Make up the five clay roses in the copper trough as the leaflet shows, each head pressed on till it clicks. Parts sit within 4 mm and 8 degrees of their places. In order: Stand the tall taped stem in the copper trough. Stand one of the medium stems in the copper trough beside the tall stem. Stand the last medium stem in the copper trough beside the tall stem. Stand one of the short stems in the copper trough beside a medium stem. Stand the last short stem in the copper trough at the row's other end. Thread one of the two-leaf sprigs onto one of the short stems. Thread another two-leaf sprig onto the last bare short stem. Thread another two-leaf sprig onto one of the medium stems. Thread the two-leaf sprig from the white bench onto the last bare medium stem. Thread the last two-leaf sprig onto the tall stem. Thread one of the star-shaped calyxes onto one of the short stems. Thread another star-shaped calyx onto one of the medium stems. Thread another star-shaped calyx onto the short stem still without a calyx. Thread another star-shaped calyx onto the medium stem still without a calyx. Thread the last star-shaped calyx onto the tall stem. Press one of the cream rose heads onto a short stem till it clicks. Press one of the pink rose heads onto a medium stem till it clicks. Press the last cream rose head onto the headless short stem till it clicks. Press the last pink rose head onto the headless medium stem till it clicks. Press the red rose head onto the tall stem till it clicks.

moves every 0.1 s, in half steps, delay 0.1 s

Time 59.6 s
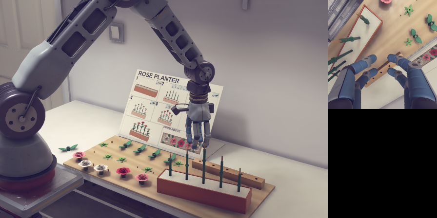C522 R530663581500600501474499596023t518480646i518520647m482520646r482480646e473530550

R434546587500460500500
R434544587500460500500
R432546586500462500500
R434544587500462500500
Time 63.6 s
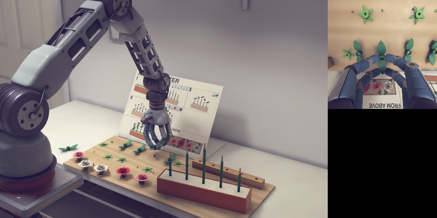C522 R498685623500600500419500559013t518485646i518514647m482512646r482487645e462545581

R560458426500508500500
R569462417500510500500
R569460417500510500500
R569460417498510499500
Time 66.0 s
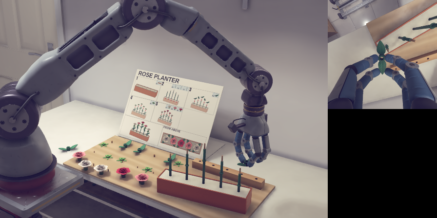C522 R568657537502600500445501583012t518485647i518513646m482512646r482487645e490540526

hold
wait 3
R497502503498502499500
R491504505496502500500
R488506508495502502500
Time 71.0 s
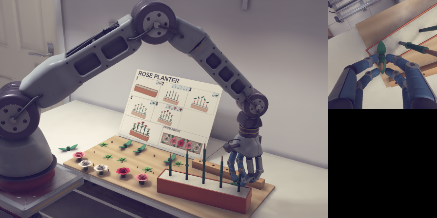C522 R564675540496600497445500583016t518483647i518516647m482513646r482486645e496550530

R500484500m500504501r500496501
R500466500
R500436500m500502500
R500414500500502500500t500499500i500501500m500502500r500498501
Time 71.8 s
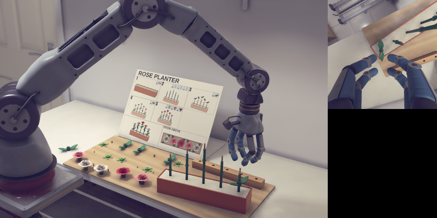C522 R563656541497600497448500585023t518480647i518520647m482519646r482481647e488539529

R457486542500534500500
R451490546500538500500
R450494548500538500500
R449494549500538500500
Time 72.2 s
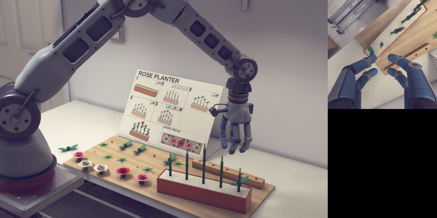C522 R555651549497600498468501595024t518480647i518520647m482520647r482480646e482533532

R449494549500540500500
R450496548500540500500
R449502549500540500500
R449510549502540501500
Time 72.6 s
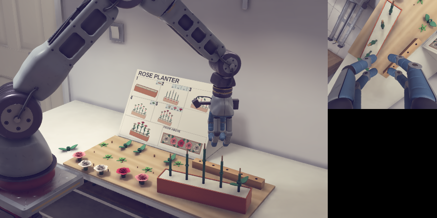C522 R545650559497600499495501600024t518480647i518520647m482520647r482480646e476528537

R449516549502540501500
R450520548500538500500
R450524548500538500500
R450524548501540498500
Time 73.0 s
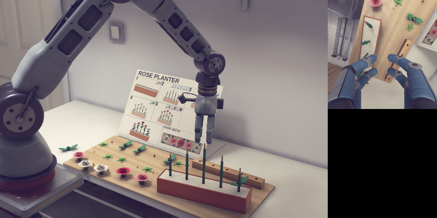C522 R534653569497600500523501597024t518480647i518520647m482520647r482480646e472526542

R447524549501540498500
R447522549500538500500
R450524548500538500500
R450522548500540500500
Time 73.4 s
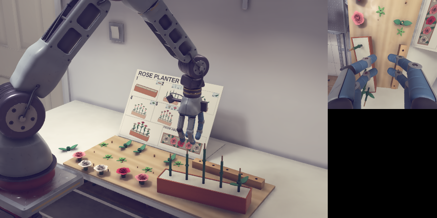C522 R524658579498600500549501587024t518480647i518520647m482520647r482480646e468525548

R449524549500540500500
R449522549500540500500
R449524549500538500500
R450522548500538500500
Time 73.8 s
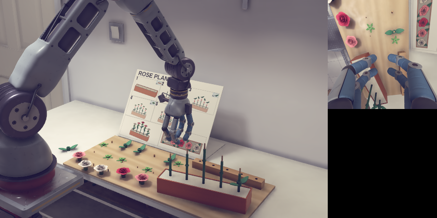C522 R514662589498600500571501570024t518480647i518520647m482520647r482480646e465526554

R450524548500540500500
R450522548500540500500
R449524549500540500500
R449524549501540498500
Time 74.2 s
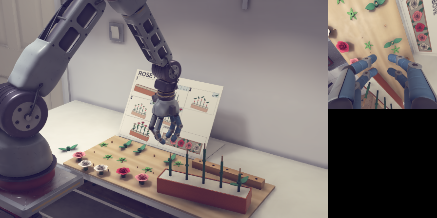C522 R505666597499600500586501551024t518480647i518520647m482520647r482480646e461528562

R449524549500540500500
R448522547500538500500
R450522548500538500500
R449522549500540500500
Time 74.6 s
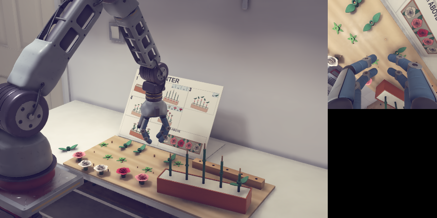C522 R493672609499600500598501521024t518480647i518520647m482520647r482480646e457530569

R449524549500540500500
R449524549500540500500
R449522549500540500500
R449524549500540500500
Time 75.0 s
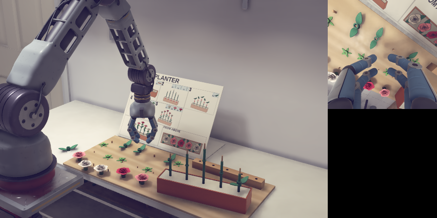C522 R483676619500600500600500493024t518480647i518520647m482520647r482480646e452534577

R450522548500538500500
R450524548500538500500
R450522548500538500500
R451522546500538500500
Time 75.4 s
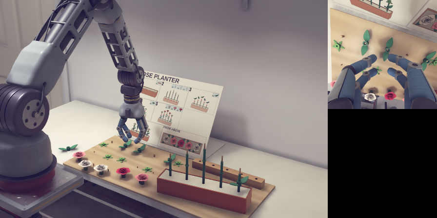C522 R472681629500600500594500466024t518480647i518520647m482520647r482480646e447538585

R460518539500532500500
R469514530500524500500
R481510518500516500500
R489506510502508501500
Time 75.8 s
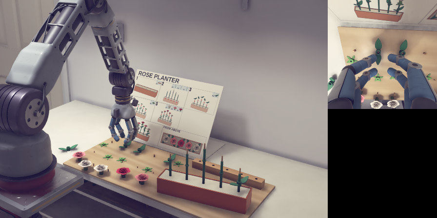C522 R465685636500600499585500447024t518480647i518520647m482520647r482480646e442542591

R496502505502504501500
hold
hold
hold
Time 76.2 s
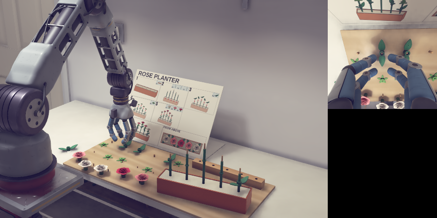C522 R462686638500600500582500442024t518480647i518520647m482520647r482480646e441543592

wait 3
R500508500
R500518500
R500526500
R498530499
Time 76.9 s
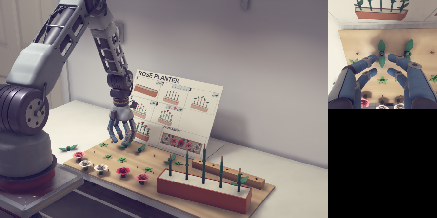C522 R462688638499600500582500442024t518480647i518520647m482520647r482480646e442544593

R498530499
R500526500
R500518500
R502510501501500498500t500502500i500497499m500498500r500501500
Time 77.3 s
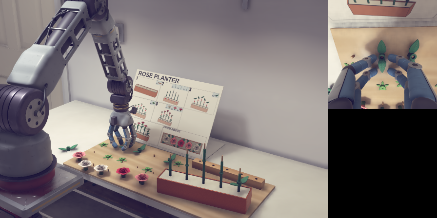C522 R462694638499600500582500442024t518480647i518520647m482520647r482480646e443548595

Rt500505500i500494499m500495500r500504500
R500500500
Rr500504500
Rt500503499i500496499m500496499r500504499
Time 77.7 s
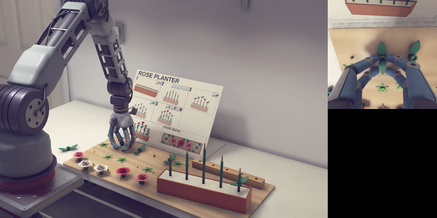C522 R462695638500600500582500442015t518484647i518516646m482516647r482483646e443549596

Rt500503499i500496499m500496499r500504499
Rt500503499
Rt500503499m500498499
hold
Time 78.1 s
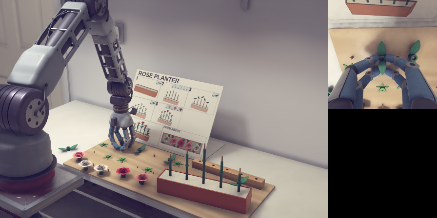C522 R462694638500600500582500442013t518486646i518514646m482512646r482487646e443549596

R500500500500502500500i500496499
Rm500499500
hold
hold
R500492500
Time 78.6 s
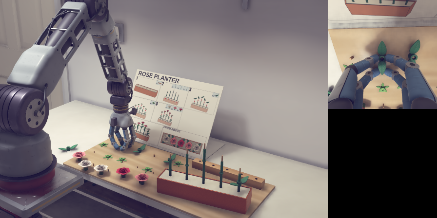C522 R462694638500600500581500442012t518486646i518514646m482511645r482487645e443549596

R500480500
R500460500
R502446495
R511442476500502500500
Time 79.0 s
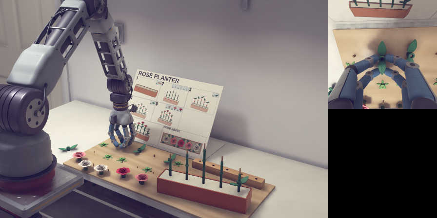C522 R462690638500600500581500442012t518486646i518514646m482511645r482487645e442546594

R523446455500506500500
R536454431500508500500i500497499
R544462412498512499500
R549466402498514499500
